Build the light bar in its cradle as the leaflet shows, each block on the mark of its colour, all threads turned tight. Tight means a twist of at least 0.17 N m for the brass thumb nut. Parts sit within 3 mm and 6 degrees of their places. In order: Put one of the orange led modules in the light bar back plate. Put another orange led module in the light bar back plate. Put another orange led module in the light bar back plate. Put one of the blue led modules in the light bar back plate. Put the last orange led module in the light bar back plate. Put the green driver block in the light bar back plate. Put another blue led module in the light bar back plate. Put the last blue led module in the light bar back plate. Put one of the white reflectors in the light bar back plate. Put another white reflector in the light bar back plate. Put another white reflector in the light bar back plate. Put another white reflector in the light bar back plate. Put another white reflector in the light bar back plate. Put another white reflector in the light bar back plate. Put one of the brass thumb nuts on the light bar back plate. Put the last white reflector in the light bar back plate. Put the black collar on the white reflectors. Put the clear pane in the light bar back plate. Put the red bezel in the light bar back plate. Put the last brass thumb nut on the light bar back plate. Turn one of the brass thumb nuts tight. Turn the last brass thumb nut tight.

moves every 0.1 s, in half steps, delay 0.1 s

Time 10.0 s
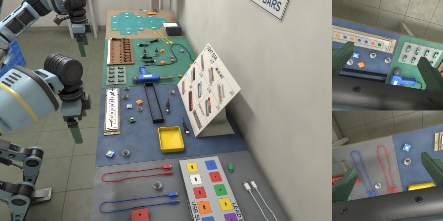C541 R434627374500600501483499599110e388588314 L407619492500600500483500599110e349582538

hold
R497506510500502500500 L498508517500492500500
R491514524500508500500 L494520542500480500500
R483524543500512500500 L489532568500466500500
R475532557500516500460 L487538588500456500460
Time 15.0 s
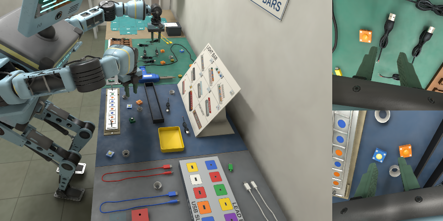C541 R462668475500600500575501567036e438596404 L488668629500600500402500482036e414610607

B514515491
B509510493
B505505497
hold
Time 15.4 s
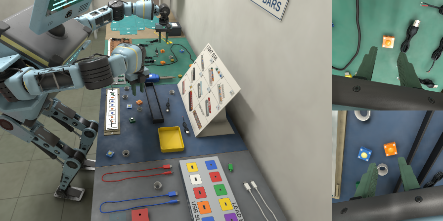C541 R469668478500600500577501564036e443596407 L500669630500600500401500485036e425610610

hold
hold
hold
hold
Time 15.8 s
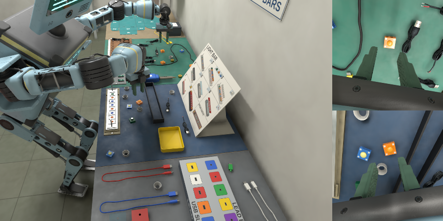C541 R469668478500600500577500564036e444596407 L500668630500600500401500485036e426610611

R501518504 L497520502500494500500
R502538509 L492542503500490500500
R502556509 L491562504500486503500
R502562509502498499500 L495568504498484501500
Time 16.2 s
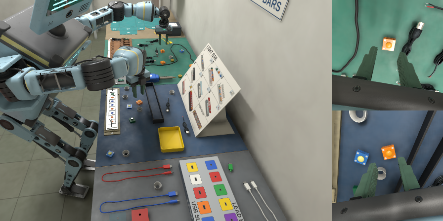C541 R470674479500600500577501564036e444598409 L499674631500600500402500480036e425612611

R501554504 L498560501500490500500
R500540500 L500544500
R499522498 L500524500
R500510500 L500510500
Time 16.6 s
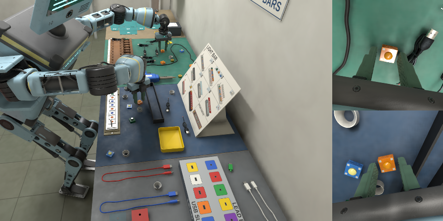C541 R470684480500600500576500565036e446605410 L499686631499600500403499474036e426616611

hold
hold
R500500500500500500484 L500500500500498500484
hold
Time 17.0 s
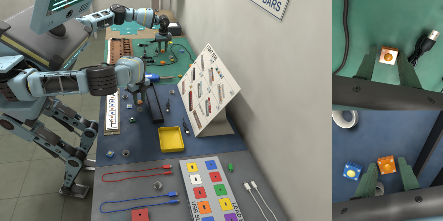C541 R470685480500600500576500565028e446606410 L499686631499600500404499474034e426617611

L500500500500500500500
hold
hold
hold
R500484500 L500474500
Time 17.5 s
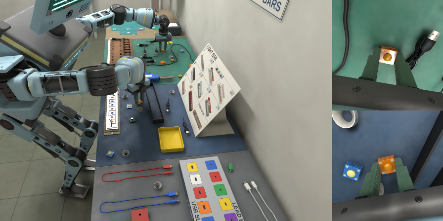C541 R470685480500600500576500565025e446606410 L499686631499600500404499474026e426617611

R500466500 L500444497
R500448497500504500500 L491422482
R498438491500508500500e489456486 L481420462500502500500
R493436475500514500500e485452471 L472444436
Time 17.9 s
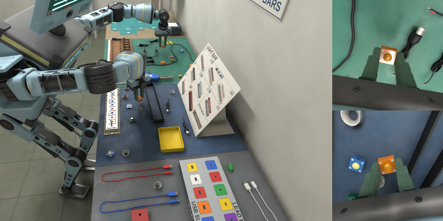C541 R470677479500600500577500563025e445602409 L498674628500600500404500474026e424613612

R489446458500518500500 L463474415
R486466442500518500500 L456492405500502503500
R485482434500518500500 L455496404
R481494429498518501500 L456500403498502501500e474500509
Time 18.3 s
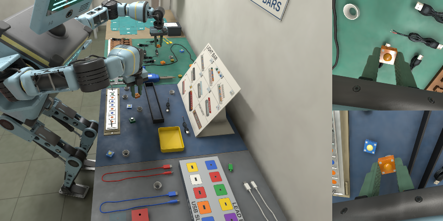C541 R467667469501600501585499553025e442594400 L490668610499600501403499475026e414612617

R480500427498518501500 L458502401
R483500428500520500500 L456502403498502501500
R483500428500520500500 L456502403
R482500426500518500500 L456500403500502500500
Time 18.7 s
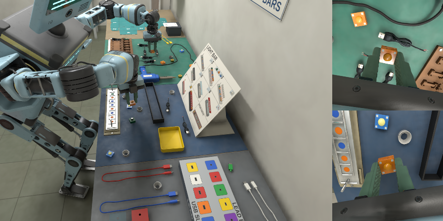C541 R463666454501600500591499540025e437592386 L480668589499600501403500477026e410612619

R482500426498518501500e462494436 L456502403
R483500428498518501500e461494442 L456502403498502501500e517488492
R482500431500518500500e458498441 L456500403e524480489
R484500432500518500500e456500443 L457498404498502501500
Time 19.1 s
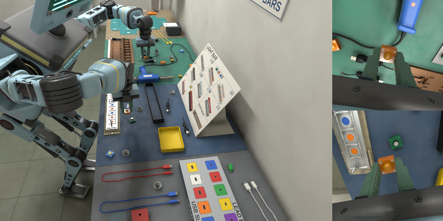C541 R459666438501600500596499528025e429591372 L471668568500600501402500478026e412612618

R484500437500516500500 L456502405
R487500450498512501500 L457500404500502500500
R491500464498508501500 L456500403
R495500481 L457500404498502501500e559472458
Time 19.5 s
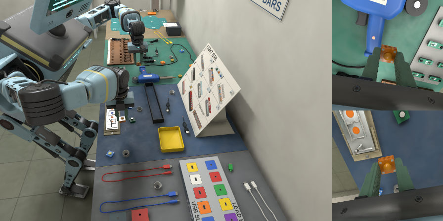C541 R456666425501600500599500517025e419592360 L460668545500600501402500479026e424607612

R498500494500502500500 L457500404498502501500e562470450
L457500404e567470439
L457500404498502501500e568476431
L457498404498504501500e566474422
